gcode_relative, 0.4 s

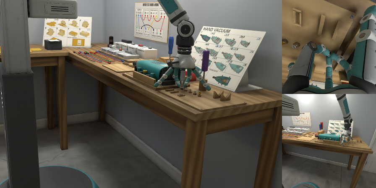R 536 -400 866, 0 0 -100, 59 81 0, 5, tips 0 -11 134, 111 -36 131, 6 8 134, -6 9 134, -112 -37 130. Base. Camera -216 -1405 1179, 46 84 -27, 88 -47 4

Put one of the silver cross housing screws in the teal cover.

G91 G1 X-0.4 Y-1.6 Z16.2 A0.1 B0.1 C-1.2 S2.2
M100 (thumb) 0.0 0.9 -0.5
M100 (index) -6.4 2.3 5.8
M100 (middle) 1.4 2.1 -1.0
M100 (ring) -1.3 2.2 -1.2
M100 (little) 4.0 1.2 3.3
